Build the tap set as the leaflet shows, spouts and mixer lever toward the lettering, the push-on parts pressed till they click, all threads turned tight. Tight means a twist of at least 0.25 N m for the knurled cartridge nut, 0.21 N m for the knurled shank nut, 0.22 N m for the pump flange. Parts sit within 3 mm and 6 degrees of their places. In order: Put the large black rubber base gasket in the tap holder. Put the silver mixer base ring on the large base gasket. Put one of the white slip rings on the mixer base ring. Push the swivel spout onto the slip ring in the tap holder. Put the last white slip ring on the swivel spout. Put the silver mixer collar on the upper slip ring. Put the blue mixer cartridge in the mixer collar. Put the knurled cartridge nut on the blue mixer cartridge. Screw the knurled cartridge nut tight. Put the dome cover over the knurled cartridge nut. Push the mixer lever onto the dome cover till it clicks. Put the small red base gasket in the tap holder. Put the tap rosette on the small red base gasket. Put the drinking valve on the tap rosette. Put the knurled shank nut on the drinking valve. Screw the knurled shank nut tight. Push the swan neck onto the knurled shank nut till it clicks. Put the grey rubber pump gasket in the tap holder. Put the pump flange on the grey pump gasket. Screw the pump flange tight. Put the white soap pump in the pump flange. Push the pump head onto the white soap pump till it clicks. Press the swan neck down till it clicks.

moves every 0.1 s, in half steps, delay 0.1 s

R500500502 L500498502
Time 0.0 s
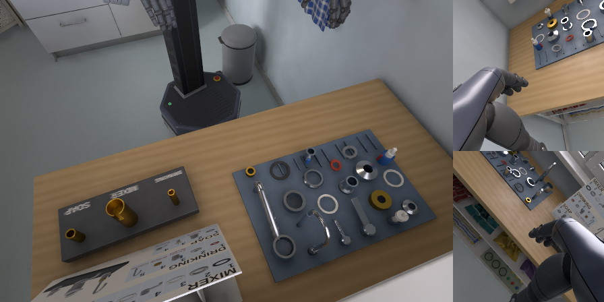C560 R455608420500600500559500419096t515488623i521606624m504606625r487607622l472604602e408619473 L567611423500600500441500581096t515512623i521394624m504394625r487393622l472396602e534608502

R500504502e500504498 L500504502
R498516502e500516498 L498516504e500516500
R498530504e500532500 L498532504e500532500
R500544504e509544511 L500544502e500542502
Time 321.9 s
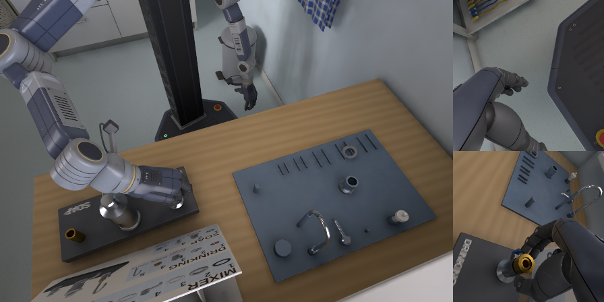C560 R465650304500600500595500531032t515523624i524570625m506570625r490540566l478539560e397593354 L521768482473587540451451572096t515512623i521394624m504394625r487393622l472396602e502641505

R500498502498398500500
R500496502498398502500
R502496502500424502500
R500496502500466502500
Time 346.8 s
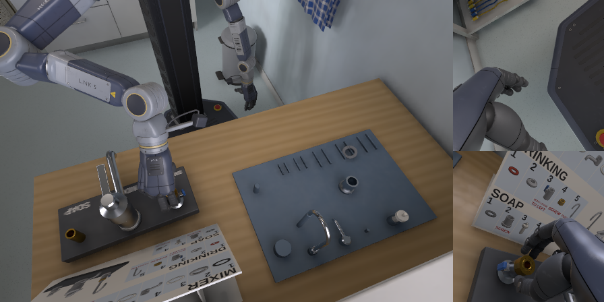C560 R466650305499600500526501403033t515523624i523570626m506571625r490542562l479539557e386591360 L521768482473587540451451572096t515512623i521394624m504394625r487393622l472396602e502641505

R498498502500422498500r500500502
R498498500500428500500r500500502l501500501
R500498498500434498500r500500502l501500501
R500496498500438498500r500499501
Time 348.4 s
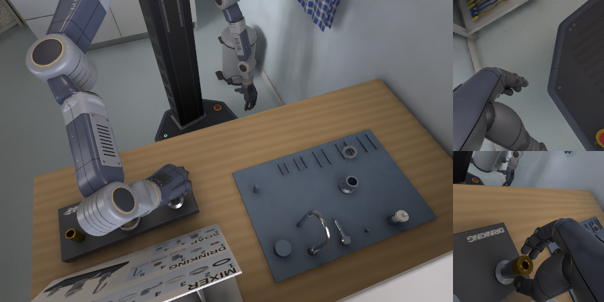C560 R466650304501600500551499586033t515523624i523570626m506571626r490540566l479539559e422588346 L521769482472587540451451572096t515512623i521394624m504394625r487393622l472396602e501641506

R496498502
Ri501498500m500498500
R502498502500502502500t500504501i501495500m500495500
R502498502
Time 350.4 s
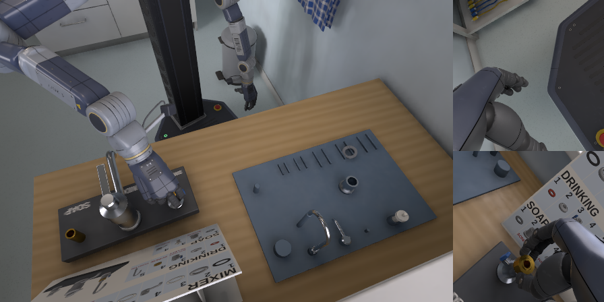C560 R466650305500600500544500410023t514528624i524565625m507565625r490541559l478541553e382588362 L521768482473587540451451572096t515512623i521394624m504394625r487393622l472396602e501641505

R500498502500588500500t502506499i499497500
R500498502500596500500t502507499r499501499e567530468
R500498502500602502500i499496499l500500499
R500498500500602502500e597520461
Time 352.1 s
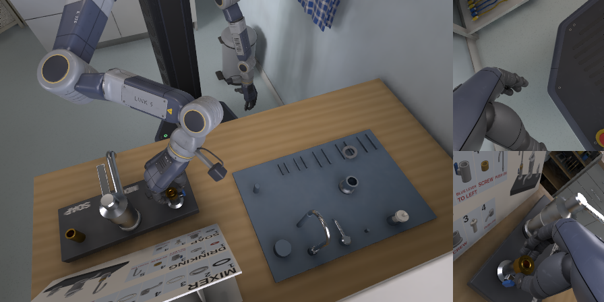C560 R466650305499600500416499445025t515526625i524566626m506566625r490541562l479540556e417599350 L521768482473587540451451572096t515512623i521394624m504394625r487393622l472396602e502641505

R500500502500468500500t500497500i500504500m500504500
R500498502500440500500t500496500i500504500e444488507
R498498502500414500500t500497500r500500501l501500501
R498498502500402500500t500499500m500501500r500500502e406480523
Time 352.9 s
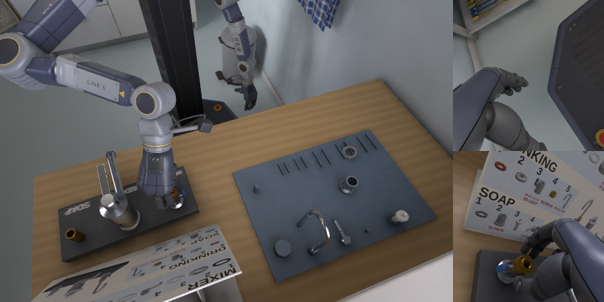C560 R466650305499600501511501401034t515522625i524571626m506571625r490541565l478540559e387593359 L521768482473587540451451572096t515512623i521394624m504394625r487393622l472396602e502641505

R500498502500416498500e457452516
R500496500500424498500l501499501
R500496500500432498500
R500496500500436498500
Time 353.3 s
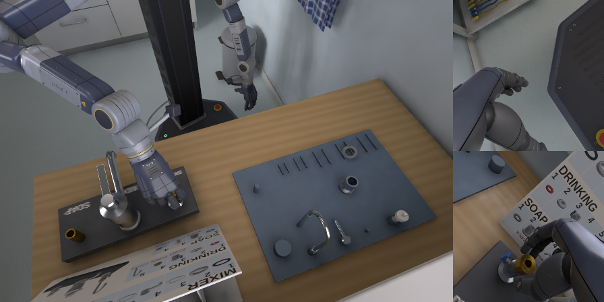C560 R466651305499600500567501426034t515522625i524571626m506571625r490541566l479539559e381585362 L521768482473587540451451572096t515512623i521394624m504394625r487393622l472396602e502641505

R500496498500436498500
R500496500500432498500
R500498502500428498500
R500500502500420500500
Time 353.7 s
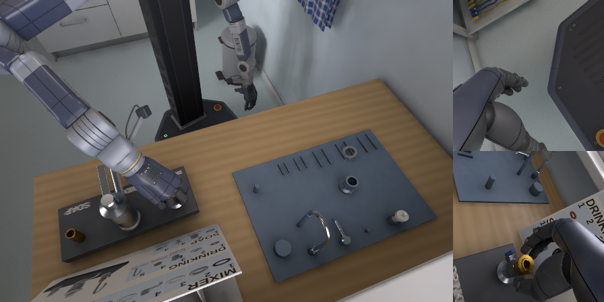C560 R466650305500600500595500468034t515522625i524571626m506571625r490541566l479539560e384591361 L521768482473587540451451572096t515512623i521394624m504394625r487393622l472396602e502641505

R500500502500408500500
R502498502500402500500
R502498504500402500500e598480449
R500496504500430500500
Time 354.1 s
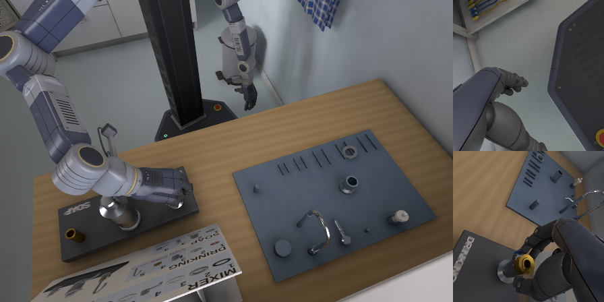C560 R466651305501600501589499545034t515522625i524571626m506571625r490541566l479539560e401592352 L521768482473587540451451572096t515512623i521394624m504394625r487393622l472396602e502641505

R500496502498470500500
R498498502
hold
hold
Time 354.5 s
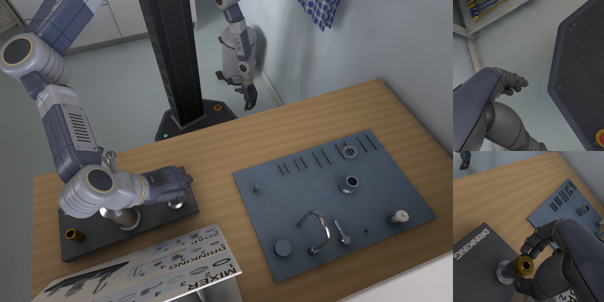C560 R466650305501600500583499556034t515522625i524571626m506571625r490541566l479539560e405591350 L521768482473587540451451572096t515512623i521394624m504394625r487393622l472396602e502641505

hold
R500498502500502502500t500506500i500494500m500495500
R500498502500506502500
R500498502500516500500t500504499i500497499m500498499
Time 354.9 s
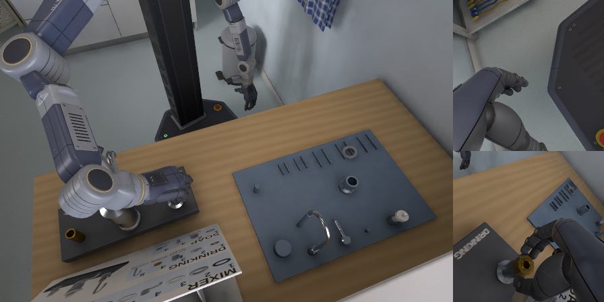C560 R466650305500600500583500555028t515525625i524568626m506568625r490541566l479539560e405590350 L521768482473587540451451572096t515512623i521394624m504394625r487393622l472396602e502641505

R500498504500528500500t501512497i499495498m500496498r500500498l500501498
R498500502498556500500t500503499i500499499m500499500r500499500l500501500
R500500502498584500500t501504499i500498500e418512542
R500498504498592498500t502509498i499495499m500497499r500500499l500500499
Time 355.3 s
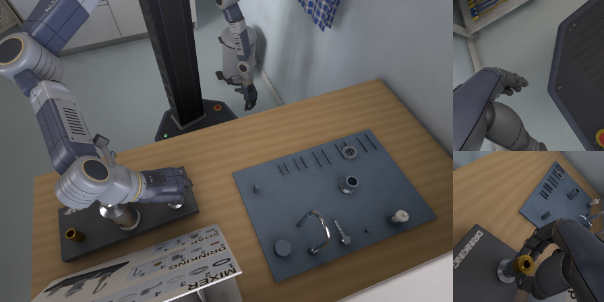C560 R466651304499600500597501525024t514528624i524566625m506566625r490540565l479540559e393593356 L521768482473587540451451572096t515512623i521394624m504394625r487393622l472396602e501641505

R500496504500590498500t502514497i499492499m500494498r500500497l500500497e435492538
R502496502500582498500t503513497i499492498l501500497
R502496502500574500500t506512497r500500497l501501498e469466513
R502496504500566500500t507509498i499496499m500498499r500500497l501501498
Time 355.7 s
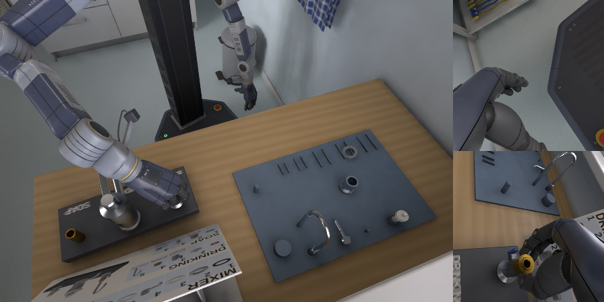C560 R466651304499600500592500461021t511529624i525564625m506565625r490540563l479540557e382589362 L521768482473587540451451572096t515512623i521394624m504394625r487393622l472396602e502641505

R502496502498542498500t507506499i499497499m500499500l500500498
Rt506505500i499498500r500500497l500500498
R502498502500504500500t505504500i499499500m500499500r500501498
Rt504503500r500502500
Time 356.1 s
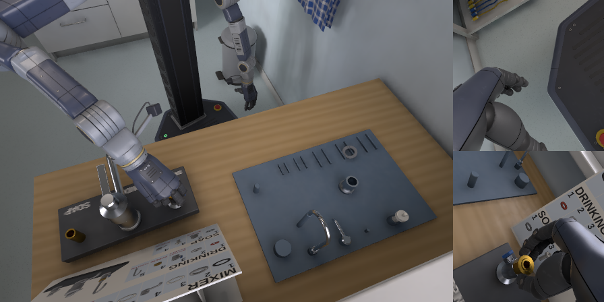C560 R466650304500600499579499439023t513527625i524565626m507565625r490540559l479540554e381586362 L521768482473587540451451572096t515512623i521394624m504394625r487393622l472396602e502641505

Rm500501500r500501502l500500501
Rt504505499m499500500r500500503l500499502
R500498504t505516496i499493498m499495498
R500498504500502500500t506528490i498487496m499489496r500501499l501500500
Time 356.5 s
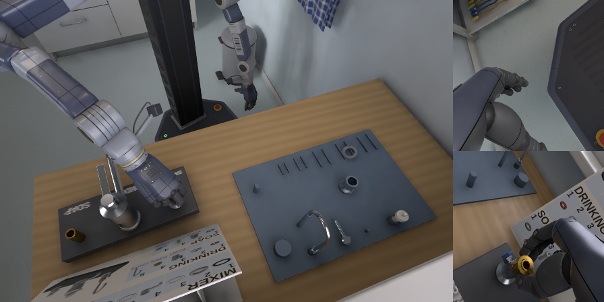C560 R466650304500600499579500439024t513527625i524565626m506565625r490541562l478540555e381586362 L521768482473587540451451572096t515512623i521394624m504394625r487393622l472396602e502641505

R500498504500510500500t507535485i497483494m500485494r500500497l501501498
R502498504500520500500i497482493
R502498504500536500500t507535485i497481493m500486494r499500497l500500498
R502498504500548500500t509535485l500500498
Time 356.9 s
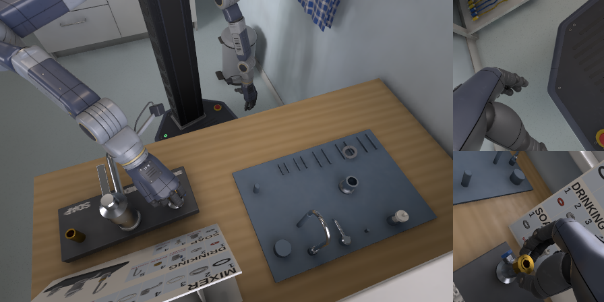C560 R466650304500600499572500430020t512529624i524564625m506564625r491541559l479541554e381586362 L521768482473587540451451572096t515512623i521394624m504394625r487393622l472396602e502641505

R502498502500536500500m499485493r500501498
Rt513535485l500501499
hold
Rt515535484r499501499l500501499
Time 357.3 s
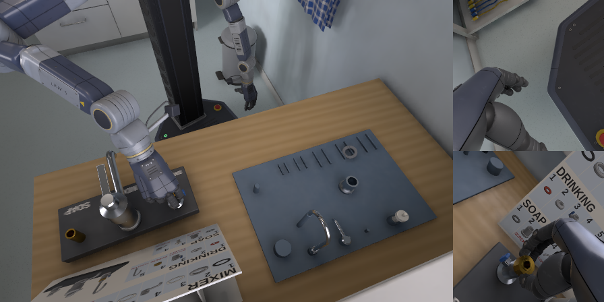C560 R466650305500600499556500417019t509529624i524563625m506564625r490542557l478541552e382587362 L521768482473587540451451572096t515512623i521394624m504394625r487393622l472396602e502641505

R500498502500504500500
R500498502500518500500
R502498502500530500500
R502498502500524500500
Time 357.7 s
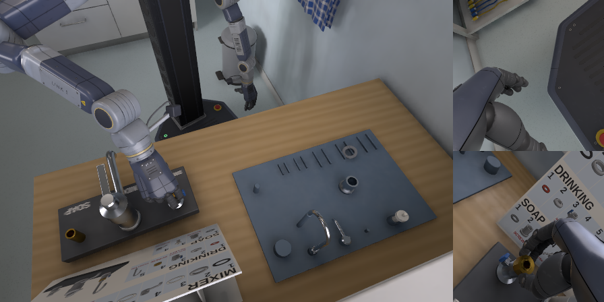C560 R466650305500600499549500413019t510529624i524563625m506564625r490542556l478542551e383588361 L521768482473587540451451572096t515512623i521394624m504394625r487393622l472396602e502641505

Rt516535484m499485493r500501499
hold
hold
R502498502500520500500
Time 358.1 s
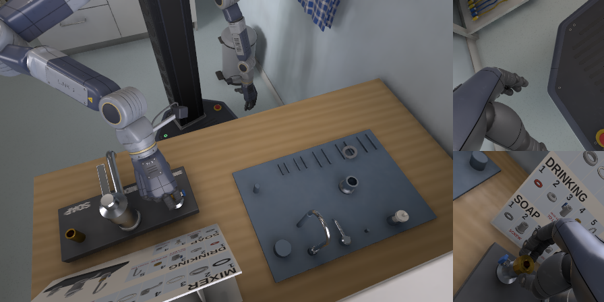C560 R466650305500600499543500410019t510530624i524563625m506563624r490543556l478542551e383589361 L521768482473587540451451572096t515512623i521394624m504394625r487393622l472396602e502641505

R502498502500534500500t517536484i496481493
R502498502500524500500
R502498502500510500500
hold
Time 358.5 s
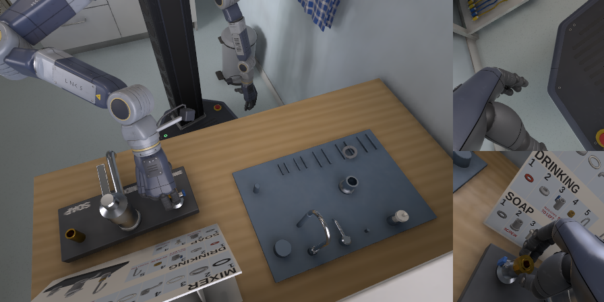C560 R466650305500600500529500404019t510529624i524564625m506563624r490543556l478542551e385591360 L521768482473587540451451572096t515512623i521394624m504394625r487393622l472396602e502641505

Rt518536484
Rt514528490i498485495m500489496
Rt505510498i499495499m500496499
Rt500499500i500501500m500501500
Rt500498500i499502500m500502500
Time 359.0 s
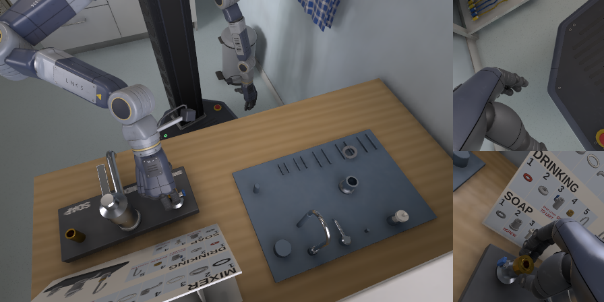C560 R466650304500600500528500404021t509528624i524564626m506564625r490543556l478542551e385591360 L521768482473587540451451572096t515512623i521394624m504394625r487393622l472396602e502641505

Rt501497500i500504500m500503500
Rt502497500i500504500m500504500
Rt504493500i500507500m500508500r500498504l500498504
Rt504495500i500505500m500506500r500499504l500499503
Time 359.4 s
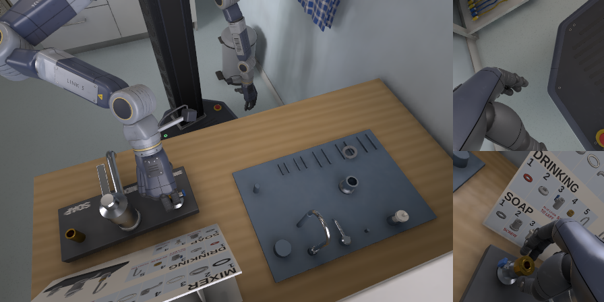C560 R466650304500600500528500404031t511523624i524570626m506569625r490542557l478541552e385591360 L521768482473587540451451572096t515512623i521394624m504394625r487393622l472396602e502641505

Rt504497500m500503500r500498507l501498506
Rt502500500l501500503
Rt501501500r500500504l500500503
Rr500500502l500500502
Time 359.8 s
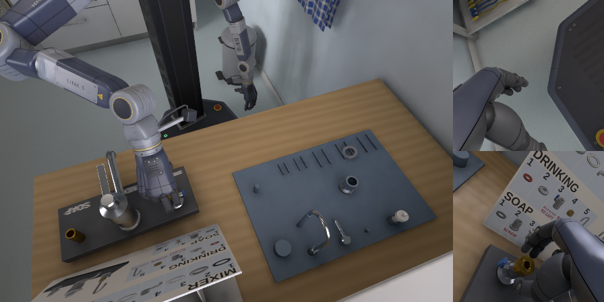C560 R466650304500600500528500404037t514521624i524573626m506572625r490541564l478540557e385591360 L521768482473587540451451572096t515512623i521394624m504394625r487393622l472396602e502641505

Rr500500502
hold
R500494502r500500501l501500501
R500474502r500500501
R500454502e499470492
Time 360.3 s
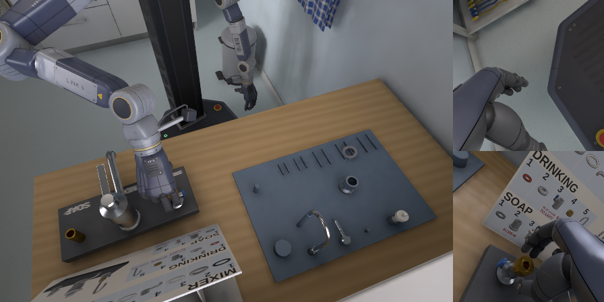C560 R466648304500600500528500404037t514521624i524573626m506572625r490540566l479540559e385590360 L521768482473587540451451572096t515512623i521394624m504394625r487393622l472396602e502641505

R500450504l500499501
R500454504
R500472502
hold
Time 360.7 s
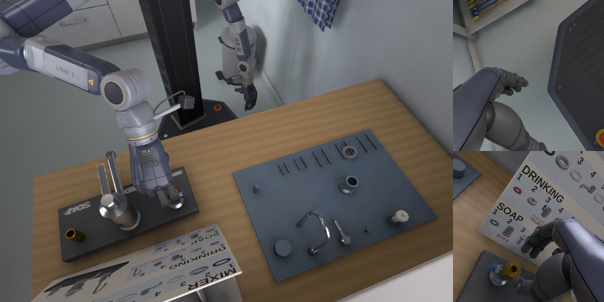C560 R466639305500600500528500404037t514521624i524573626m506572625r490540566l479539560e385585359 L521768482473587540451451572096t515512623i521394624m504394625r487393622l472396602e501641505

hold
hold
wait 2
R498498502
hold
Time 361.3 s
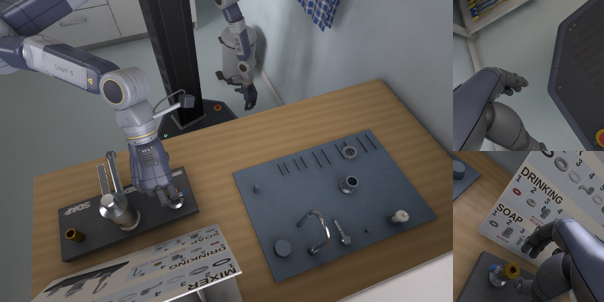C560 R466639304500600500528500404037t514521624i524573626m506572625r490540566l479539560e385585359 L521768482473587540451451572096t515512623i521394624m504394625r487393622l472396602e501641505

R498498502
hold
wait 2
B500500503
B502500510
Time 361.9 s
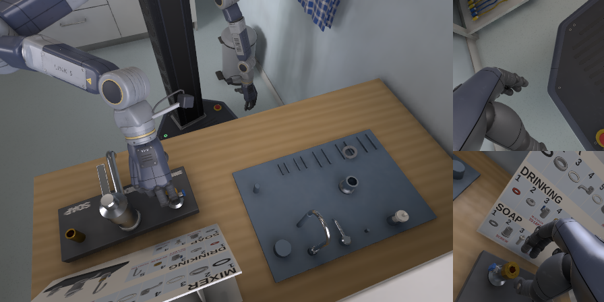C560 R466639304500600500528500404037t514521624i524573626m506572625r490540566l479539560e385585359 L521768482473587540451451572096t515512623i521394624m504394625r487393622l472396602e501641506

B504500521
B505500533
B506501544
B508501552
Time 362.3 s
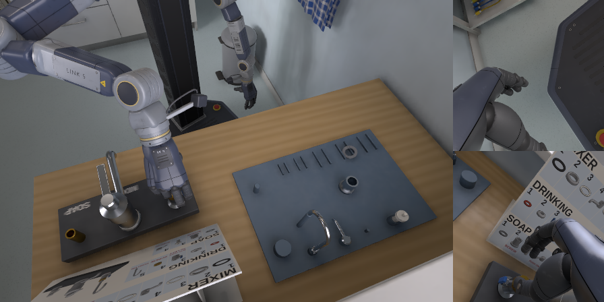C560 R479639304500600500535500406037t514521624i524573626m506572625r490540566l479539560e397585350 L520768486469587538445451568096t515512623i521394624m504394625r487393622l472396602e498641508

B509501560
R500498504 B510501567
B511501572
B511501574
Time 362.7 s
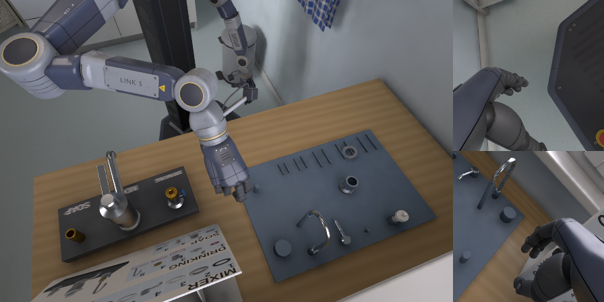C560 R513639308500600500553500415037t514521624i524573626m506572625r490540566l479539560e424585337 L518768494463587531433451556096t515512623i521394624m504394625r487393622l472396602e492641511

B511501576
B512501576
B511501574
B510501570
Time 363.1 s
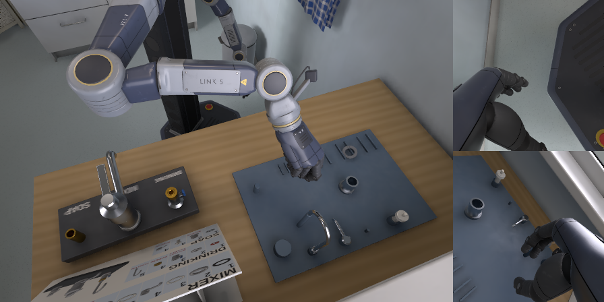C560 R552639321500600500571500430037t514521624i524573626m506572625r490540566l479539560e459585328 L513768503456587522422451539096t515512623i521394624m504394625r487393622l472396602e484641514

B510501564
B509500557
B507500549
B506500540
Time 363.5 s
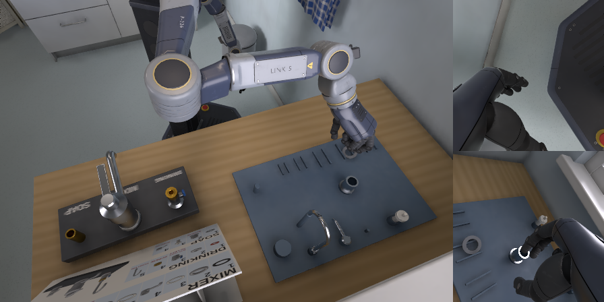C560 R583639340500600500584500446037t514521624i524573626m506572625r490540566l479539560e486585327 L507768510453587512416451522096t515512623i521394624m504394625r487393622l472396602e477641514

B505501530
B503500518
B501500507
hold
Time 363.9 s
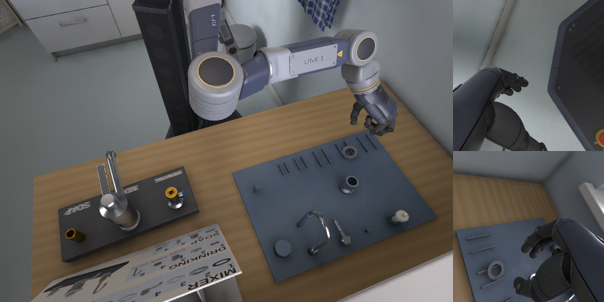C560 R592639347500600499587500451037t514521624i524573626m506572625r490540566l479539560e495585328 L505769511452587509414451517096t515512623i521394624m504394625r487393622l472396602e475641514

hold
hold
hold
R494492476500494500500t501504501i500496500m500497501
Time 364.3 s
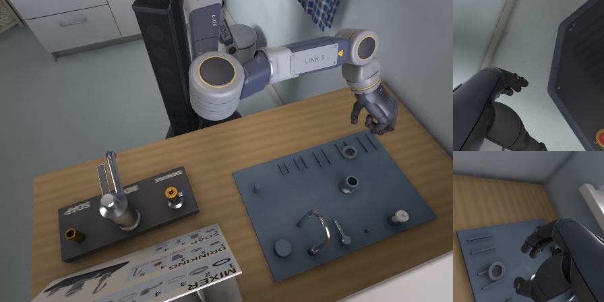C560 R591639346500600500587500451037t514521624i524573626m506572625r490540566l479539560e495585328 L505768511452587509414451517096t515512623i521394624m504394625r487393622l472396602e475641514

R487484449500486500500t501505500i500497500m500499500l500500499
R481478421500478500500t502516496i499492498m500493498r500500498l501501498
R477474404500472500500t500505499i500497499m500498499r500499500l501500500e443480493
R474472396500470500500t500510498i500495499m500495499r500500498l500500499
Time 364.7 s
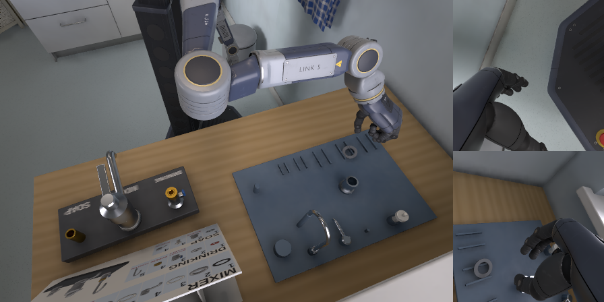C560 R587635330500600500594500466019t516533622i523566624m506567624r490540565l479539559e485582327 L505768511452587509414451517096t515512623i521394624m504394625r487393622l472396602e475641514

R472470394500468500500t499493502i501502501m500501501r500500501l500500501
R462470397500468500500
R453470402500466498500i500503501
R439468411500464500500e482502502
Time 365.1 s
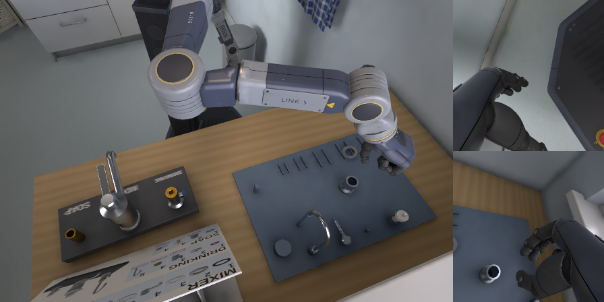C560 R581630310500600500599500486025t515527624i524567625m506568625r490540566l479539560e479583327 L505768511452587509414451517096t515512623i521394624m504394625r487393622l472396602e475641514

R428466418498464500500e488494499
R421466427498464500500e488496501
R414470436498464500500e492490499
R416482442498466500500e498486498
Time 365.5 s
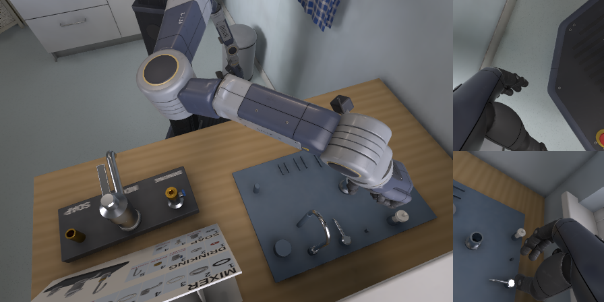C560 R562622290500600500599500517027t515526624i524568625m506568625r490540566l479539560e475582327 L505768511452587509414451517096t515512623i521394624m504394625r487393622l472396602e475641514

R423496447500470500500
R449518467500480502500
R479534488498490502500
R494526501
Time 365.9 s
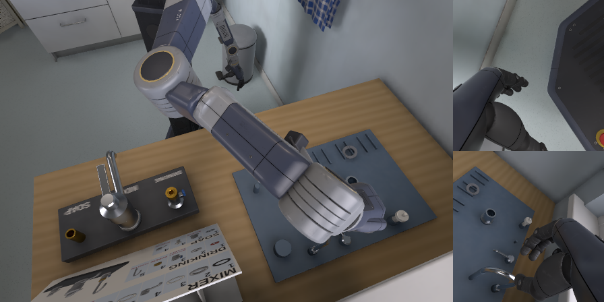C560 R551624282500600500595500531028t515526624i524568625m506568625r490540566l479539560e477582327 L505768511452587509414451517096t515512623i521394624m504394625r487393622l472396602e475641514

R498506502
R498498502500500500500
hold
hold
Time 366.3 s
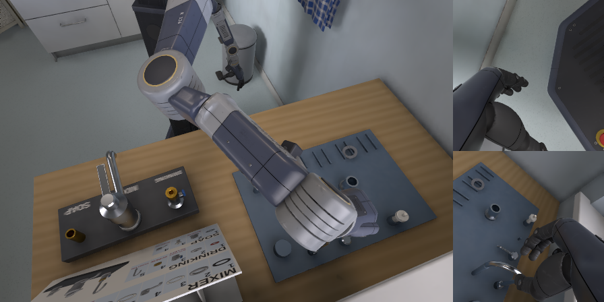C560 R550627282500600500595500532028t515526624i524568625m506568625r490540566l479539560e477583327 L505768511452587509414451517096t515512623i521394624m504394625r487393622l472396602e475641514

hold
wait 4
R498518502
R496538502
R496542502
